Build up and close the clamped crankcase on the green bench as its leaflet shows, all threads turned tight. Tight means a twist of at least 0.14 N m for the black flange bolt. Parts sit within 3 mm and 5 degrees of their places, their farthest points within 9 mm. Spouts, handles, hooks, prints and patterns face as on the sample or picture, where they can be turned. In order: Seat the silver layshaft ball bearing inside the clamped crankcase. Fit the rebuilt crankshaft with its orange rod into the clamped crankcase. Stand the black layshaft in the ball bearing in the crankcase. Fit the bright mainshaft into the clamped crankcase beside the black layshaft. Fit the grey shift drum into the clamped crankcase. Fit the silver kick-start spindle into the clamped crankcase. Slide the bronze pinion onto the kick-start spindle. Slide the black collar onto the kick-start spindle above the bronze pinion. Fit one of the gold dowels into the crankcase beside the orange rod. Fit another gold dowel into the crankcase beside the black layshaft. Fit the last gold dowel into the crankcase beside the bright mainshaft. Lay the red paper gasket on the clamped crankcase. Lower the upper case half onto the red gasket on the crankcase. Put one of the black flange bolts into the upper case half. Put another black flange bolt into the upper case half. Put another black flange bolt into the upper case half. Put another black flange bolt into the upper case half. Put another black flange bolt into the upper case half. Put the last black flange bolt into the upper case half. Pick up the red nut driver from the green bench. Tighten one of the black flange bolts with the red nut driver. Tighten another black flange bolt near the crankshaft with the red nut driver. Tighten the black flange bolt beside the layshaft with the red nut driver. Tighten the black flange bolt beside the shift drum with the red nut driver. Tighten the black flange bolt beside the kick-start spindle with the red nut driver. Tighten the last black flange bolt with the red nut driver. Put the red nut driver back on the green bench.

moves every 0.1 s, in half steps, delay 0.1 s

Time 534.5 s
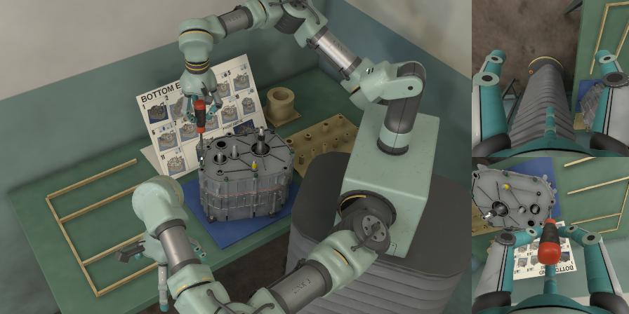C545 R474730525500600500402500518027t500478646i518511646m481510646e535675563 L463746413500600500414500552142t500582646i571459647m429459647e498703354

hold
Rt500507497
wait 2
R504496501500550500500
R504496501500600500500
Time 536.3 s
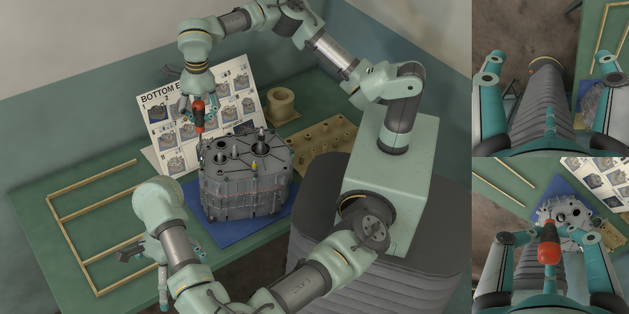C545 R474730525500600500590500543027t500478646i519510646m482510646e533678564 L463746412500600500414500552142t500582646i571459647m429459647e498703354

R504496501499668502500
R504496501500668500500
R504496499500668500500
R504496499500668500500
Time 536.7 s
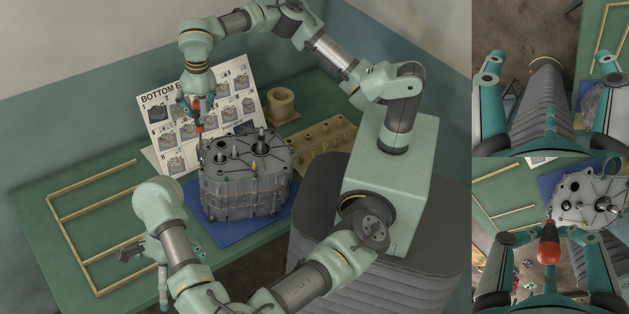C545 R474730525500600500595500467027t500478646i519510646m482510646e533679564 L463745413500600500414500552142t500582646i571459647m429459647e498703354

R504496499500668500500
R504498501500668500500
R504496501500666500500e489522502
R504496501499666502500
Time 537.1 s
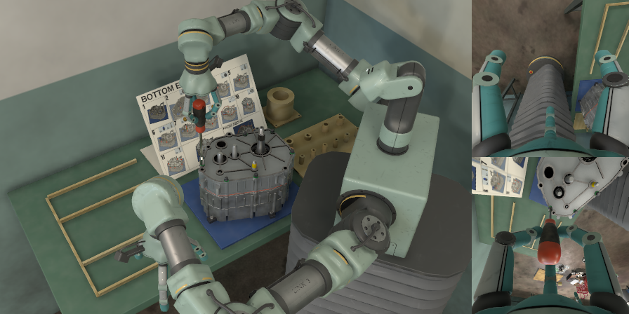C545 R474730525500600500533500406027t500478646i519510646m482510646e532681565 L463746412500600500414500552142t500582646i571459647m429459647e498703354

R504496501499668502500m510493495
R504496501499668502500
R504498501500668500500
R504498501498658499500t500508497i490494496m507494497
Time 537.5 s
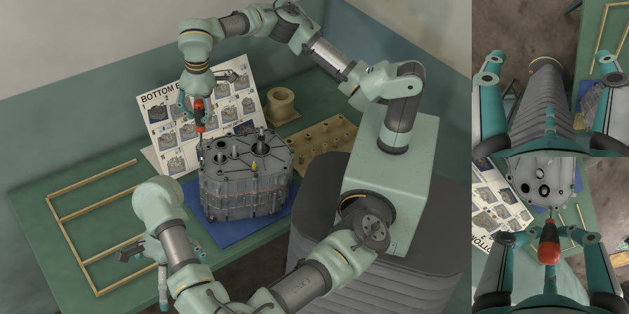C545 R474730525500600500438500422027t500478646i519510646m482510646e531685566 L463746413500600500414500552142t500582646i571459647m429459647e498703354

R504498501500618500500t500503499i497498499m503498499
Rt500499500i501500500m500501500
R504498501500530500500t500498500i502501500m498501500
Rt500497500i502501500m497501500
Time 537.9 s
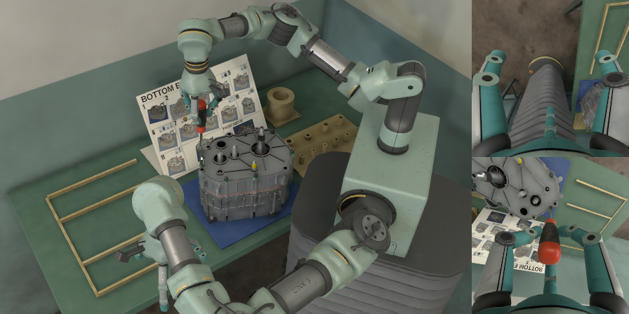C545 R474730525500600500404500471030t500476646i520511647m481511646e530686566 L463746412500600500414500552142t500582646i571459647m429459647e498703354

hold
Ri502501500m498501500
Ri502502500m498501500
R504496501500492500500m498501500
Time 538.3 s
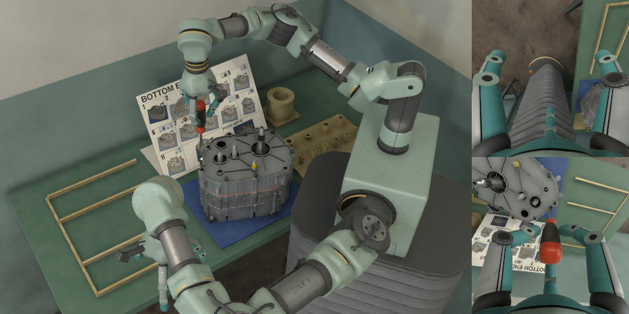C545 R474730525500600500404500473035t500474646i522512647m479512646e530686566 L463746412500600500414500552142t500582646i571459647m429459647e498703354

R504496501500450500500t500499500
R504496501500402500500m499501500
R504498501500362500500
R504498501500344500500
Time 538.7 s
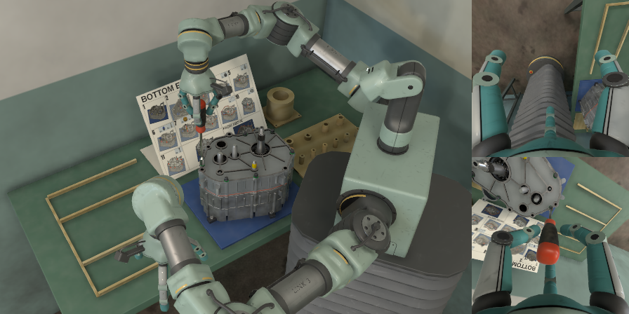C545 R474730525500600500421500438038t500473646i523513647m477513646e530685566 L463746412500600500414500552142t500582646i571459647m429459647e498703354

R504498501500336500500
R504498501500334500500
R504500501500334500500
R504498501500332500500
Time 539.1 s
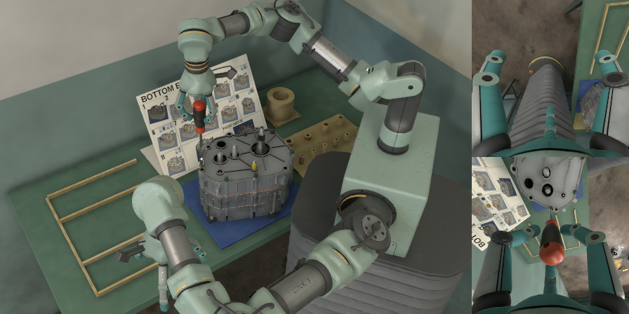C545 R474730525500600500486500401038t500473646i523513647m477513646e531682565 L463745412500600500414500552142t500582646i571459647m429459647e498703354

R504498501500332500500
R504498501500332500500
R504498501500332500500
R504498501500334500500
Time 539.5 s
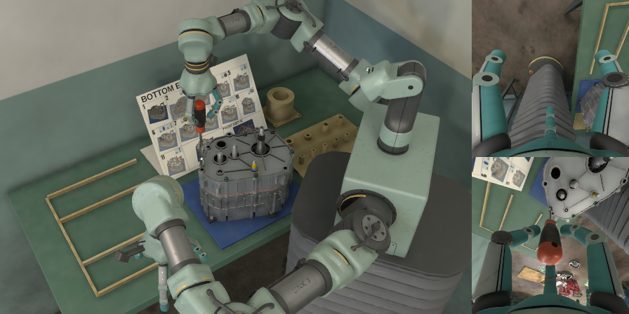C545 R474730525500600500569500427038t500473646i523513647m477514646e532680565 L463745412500600500414500552142t500582646i571459647m429459647e498703354

R504498501500334500500
R504498501500334500500
R504498501500332500500
R504498501500332500500
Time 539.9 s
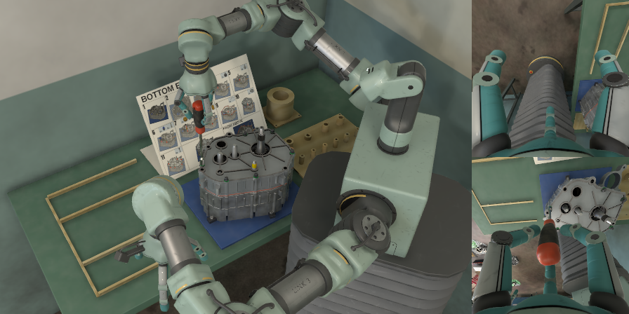C545 R474730525500600500598500519038t500473646i523513647m477514646e533678564 L463745412500600500414500552142t500582646i571459647m429459647e498703354

R504496501500332500500
R504498501500332500500
R504498501500332500500
R502498501500332500500
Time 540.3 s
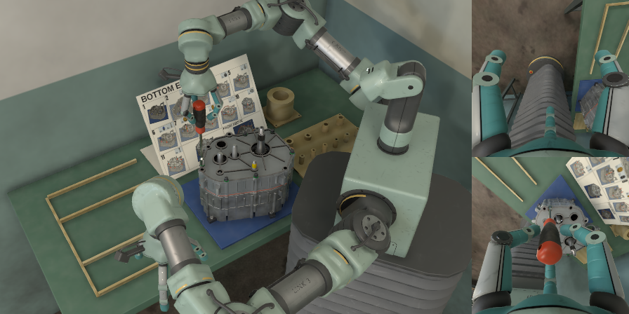C545 R474730525500600500546500589038t500473646i523513647m477514646e534676563 L463745412500600500414500552142t500582646i571459647m429459647e498703354

R504498501500334500500
R504498501500334500500
R504498501500334500500
R504498501500332500500
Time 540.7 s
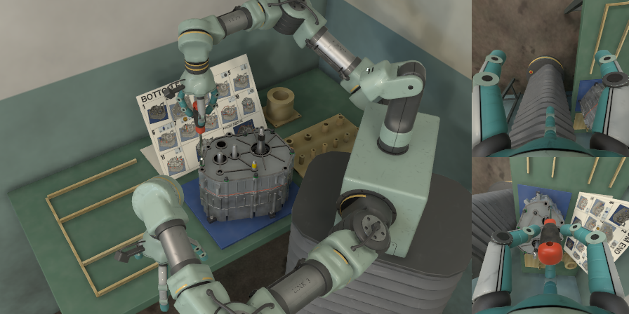C545 R474730525500600500470500595038t500473646i523513647m477514646e534676563 L463746412500600500414500552142t500582646i571459647m429459647e498703354

R504498501500332500500
R504498501500340500500t500504500i496498500m503498500
R504498501500382500500i495497500m504498500
R504498501500430500500t500505500m504498500
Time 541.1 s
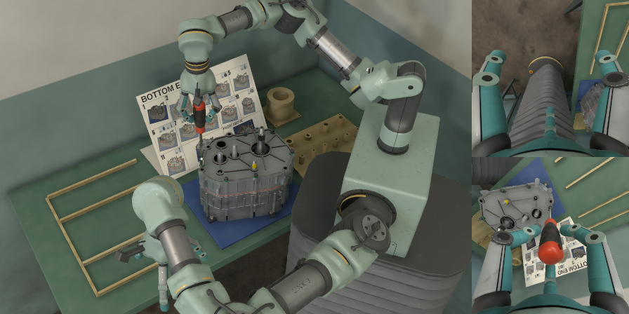C545 R474730525500600500407500538035t500475646i522513647m478513646e535675563 L463745412500600500414500552142t500582646i571459647m429459647e498703354

Rt500505500i496498500m504498500
Rt500502499i497498498m503498499
Rt500505497i491495495m508495496
Rt500509496i487492493m513492494
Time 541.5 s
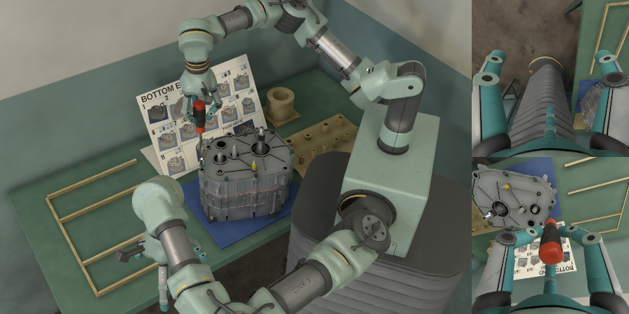C545 R474730525500600500402500518029t500477647i519511647m480512647e535675563 L463745412500600500414500552142t500582646i571459647m429459647e498703354

Ri486492493m513493493
Rt500510496
Ri487493494
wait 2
R502496501500550500500
R502496501500600500500
R504496501500642500500
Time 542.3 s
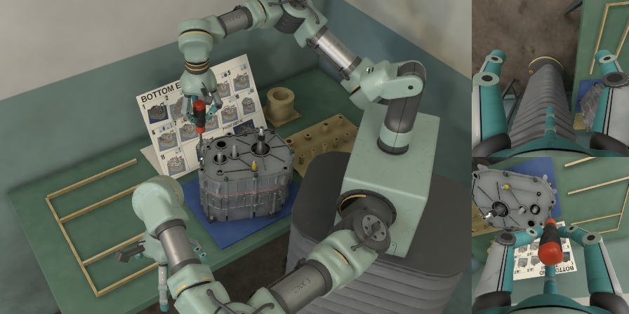C545 R474730525500600500402500522027t500478646i518510646m481511646e535675563 L463745412500600500414500552142t500582646i571459647m429459647e498703354

R504496501500658500500e491514501
R504496501499664502500
R504496501499666502500
R504496501499668502500
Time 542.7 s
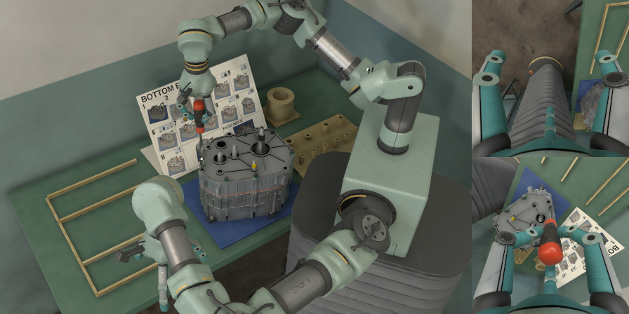C545 R474730525500600500456500590027t500478646i518510646m481511646e534676563 L463746412500600500414500552142t500582646i571459647m429459647e498703354

R504496501500668500500
R504496501500668500500
R504496499500668500500
R504496501500668500500
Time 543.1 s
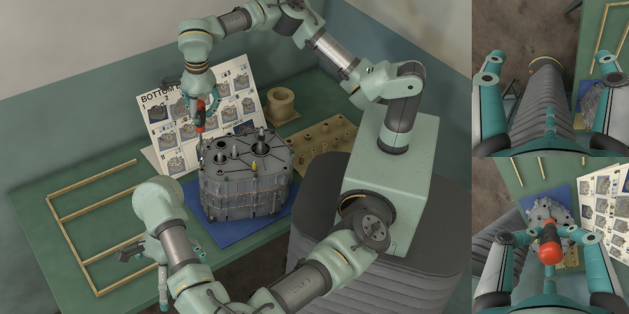C545 R474730525500600500543500590027t500478646i518510646m481511646e533677564 L463745413500600500414500552142t500582646i571459647m429459647e498703354

R504496501500668500500
R504496501500668500500
R504496501500668500500
R504496501500668500500
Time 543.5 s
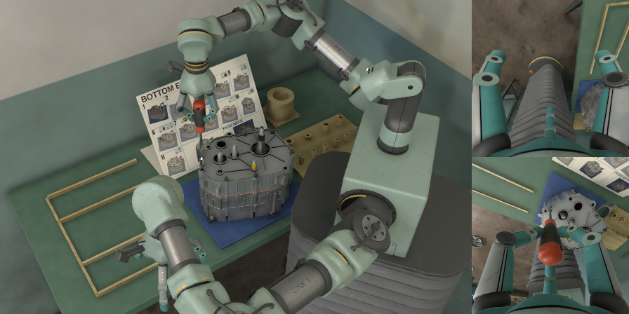C545 R474730525500600500597500523027t500478646i518510646m481511646e533678564 L463745413500600500414500552142t500582646i571459647m429459647e498703354

R504496501500668500500
R504496501500668500500
R504496499500666500500
R504496501502666501500
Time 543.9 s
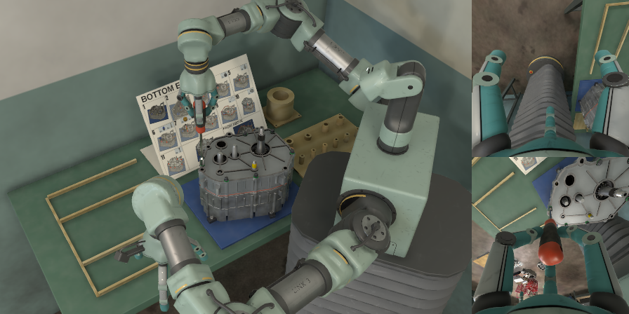C545 R474730525500600500585499447027t500478646i518510646m481511646e533680564 L463746413500600500414500552142t500582646i571459647m429459647e498703354

R504498499500666500500
R504496501500668500500
R504496501499668502500e489524502
R504496501500668500500
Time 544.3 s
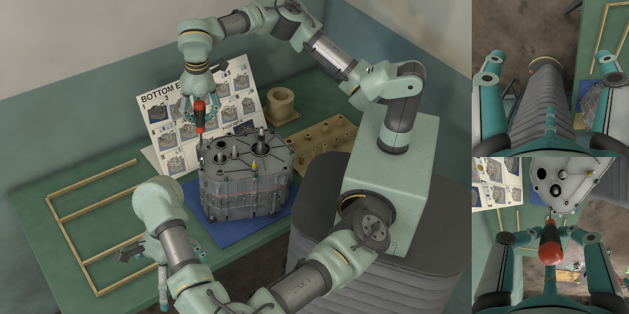C545 R474730525500600500501500400027t500478646i518510646m481511646e532682565 L463746412500600500414500552142t500582646i571459647m429459647e498703354

R504496501500668500500
R504496499500668500500
R504498499500660500500t500507497i490494496m509495496
R504498501499618502500t500502499i497498499m503498499
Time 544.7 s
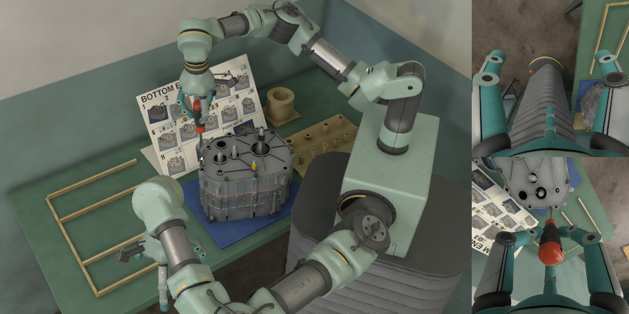C545 R474730525501600500430500429027t500478646i519510646m481511646e531685566 L463746413500600500414500552142t500582646i571459647m429459647e498703354

Rt500499500i501500500m499500500
Rt500498500i502501500m498501500
R504498501500510500500t500497500i502502500m498501500
Rt500498500
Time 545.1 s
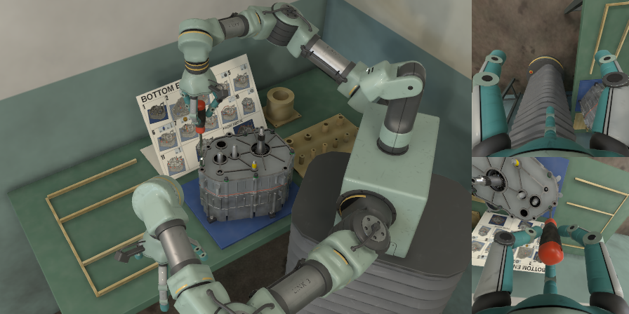C545 R474730525500600500404500472031t500476646i520511647m480512646e530686566 L463745412500600500414500552142t500582646i571459647m429459647e498703354

Ri502502500
Rt500499500m499501500
R504498501500492500500m498501500
R504498501500450500500
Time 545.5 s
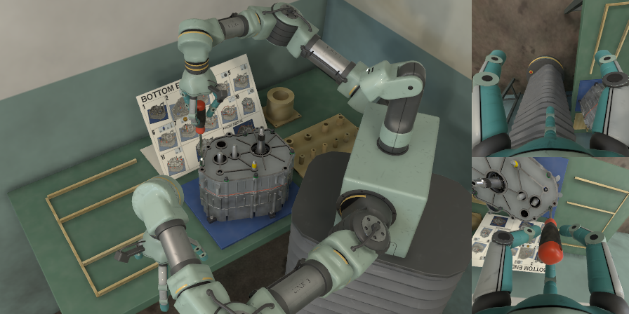C545 R474730525500600500404500473035t500474646i522513647m478512646e530686566 L463746412500600500414500552142t500582646i571459647m429459647e498703354

R504498501500402500500
R504496501500362500500
R504498501500344500500
R504498501500336500500
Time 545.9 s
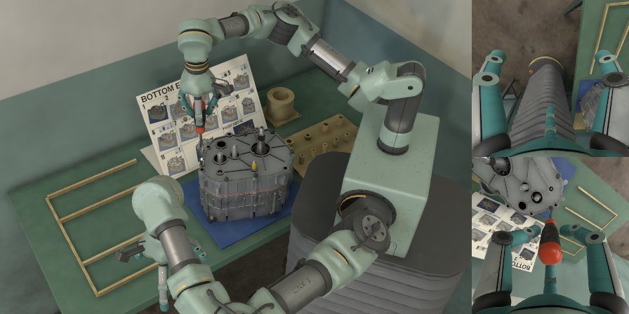C545 R474730525500600500421500439037t500474646i523513647m477513646e531685566 L463746413500600500414500552142t500582646i571459647m429459647e498703354

R504498501500334500500
R504498501500332500500
R504496501500332500500
R504498501500332500500
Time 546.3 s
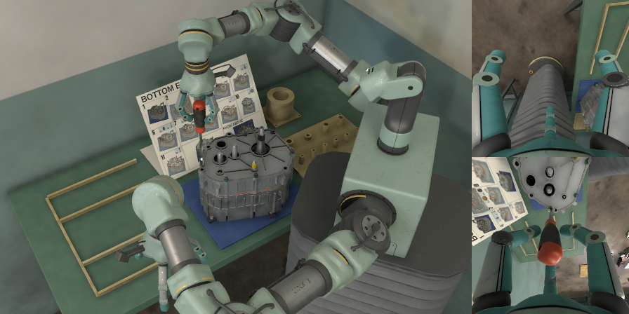C545 R474730525500600500497500400037t500474646i523513647m477513646e532682565 L463745412500600500414500552142t500582646i571459647m429459647e498703354

R504498501500332500500
R504498501500334500500
R504498501500334500500
R504498501500334500500
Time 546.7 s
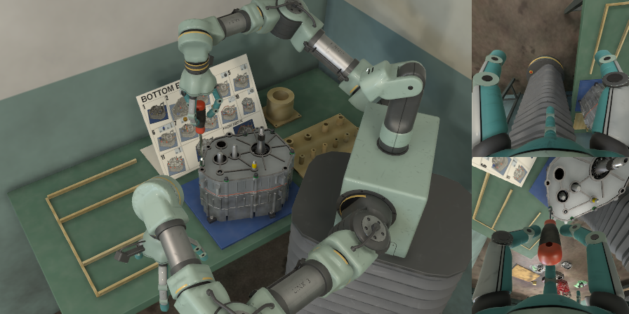C545 R474730525500600500583500444037t500474646i523513647m477513646e533679564 L463745412500600500414500552142t500582646i571459647m429459647e498703354

R504498501500332500500
R504498501500332500500
R502498501500332500500
R504498501500332500500
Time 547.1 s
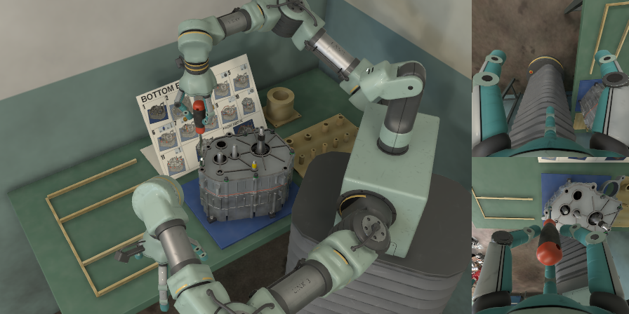C545 R474731525500600500598500519037t500474646i523513647m477513646e533678564 L463745412500600500414500552142t500582646i571459647m429459647e498703354

R504498501500332500500
R504498501500332500500
R504498501500332500500
R504498501500334500500
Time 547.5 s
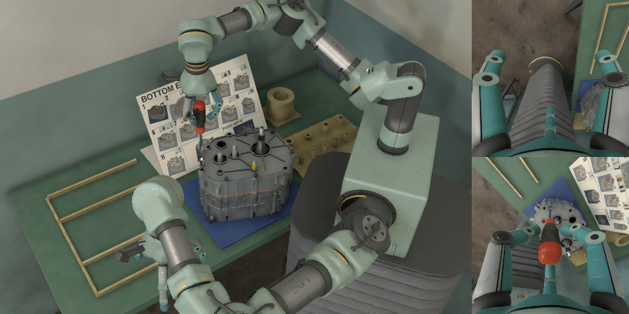C545 R474731525500600500546500589037t500474646i523513647m477513646e534676563 L463745412500600500414500552142t500582646i571459647m429459647e498703354

R504498501500334500500
R504498501500334500500
R504498501500332500500
R504498501500332500500
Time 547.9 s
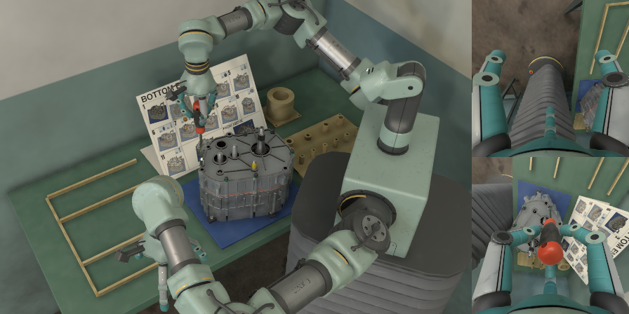C545 R474731525500600500460500591037t500474646i523513647m477513646e534675563 L463745412500600500414500552142t500582646i571459647m429459647e498703354

R504498501500340500500t500503500i496498500m503498500
R504498501500382500500t500504500
Ri496498500m504498500
R504498501500470500500t500504500i496498500m504498500
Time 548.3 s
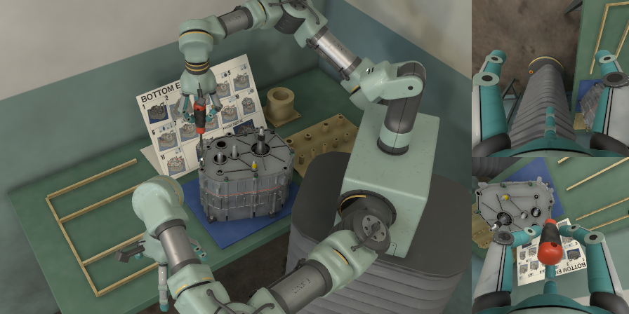C545 R474731525500600500405500531032t500476646i521512647m479512646e535675563 L463745412500600500414500552142t500582646i571459647m429459647e498703354

Rt500502500i499499499m500501500
Rt500503499i494496497m505497498
Rt500507497i489493495m510494495
Rt500510495i486492493m514492493
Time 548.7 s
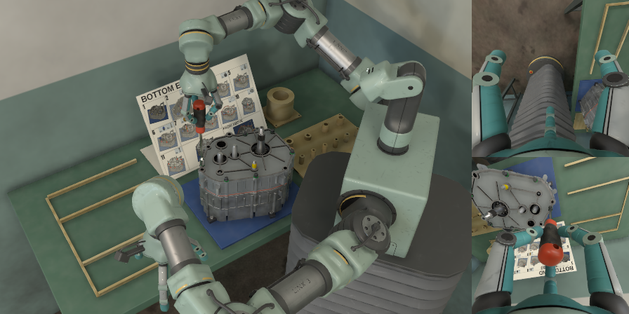C545 R474731525500600500402500518029t500478646i519511646m480511646e535675563 L463745412500600500414500552142t500582646i571459647m429459647e498703354

Rt500509496
hold
hold
R502496501500546500500m513494494
R502496501500594500500
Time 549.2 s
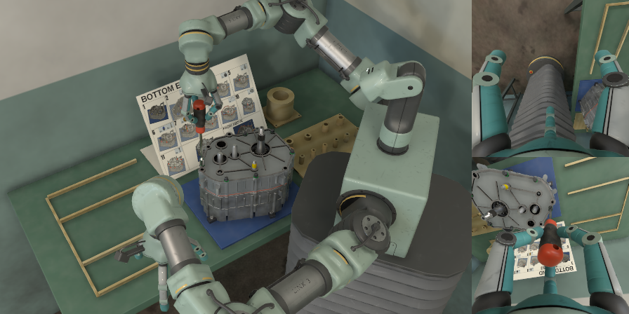C545 R474731525500600500402500518027t500479646i518510646m480510646e535675563 L463746413500600500414500552142t500582646i571459647m429459647e498703354

R502496501500632500500
R504496499500648500500
R504496499500654500500
R504496501499656502500e491512501
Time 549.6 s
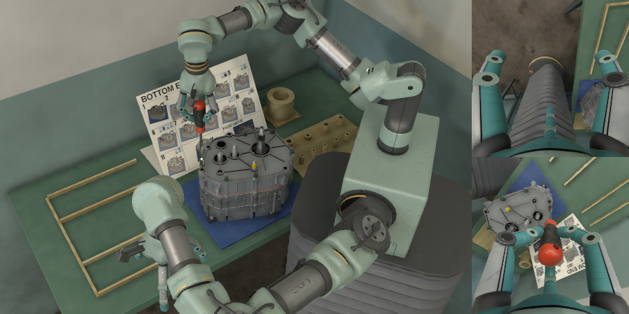C545 R474731525500600500427500568027t500479646i518510646m481511646e534675562 L463746412500600500414500552142t500582646i571459647m429459647e498703354

R504496501499656502500
R504496501499656502500
R504496501499656502500
R504496501500658500500
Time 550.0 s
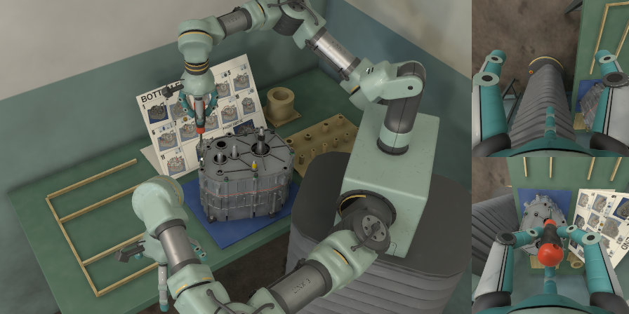C545 R474731525500600500511500599027t500479646i518510646m481511646e534677563 L463745413500600500414500552142t500582646i571459647m429459647e498703354

R504496501500658500500
R504496501500658500500
R504496501499656502500i487494494
R504496501499656502500
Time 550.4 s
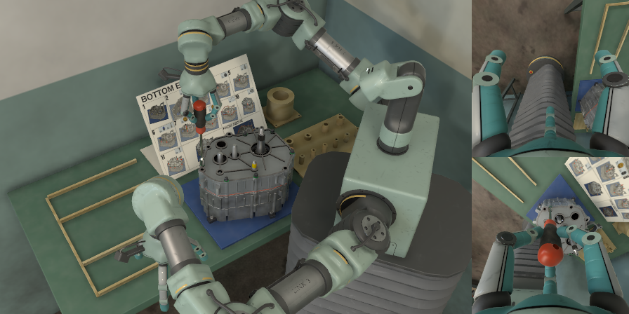C545 R474731525500600500575500566027t500479646i518510646m481511646e533677563 L463746412500600500414500552142t500582646i571459647m429459647e498703354

R504496501499656502500
R504496501500656500500
R504496501500656500500
R504496501500656500500
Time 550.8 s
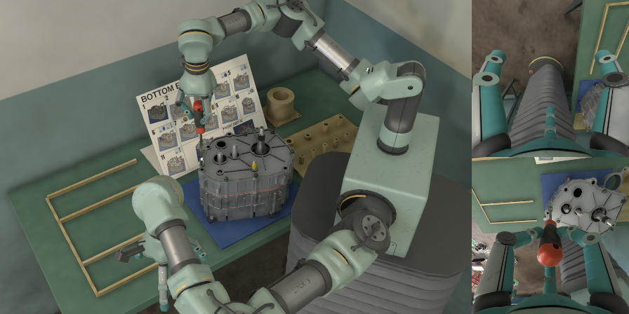C545 R474731525500600500599500488027t500479646i518510646m481511646e533678564 L463745413500600500414500552142t500582646i571459647m429459647e498703354

R504496501500658500500e489518500
R504496501500658500500
R504496501499658502500
R504496501499656502500
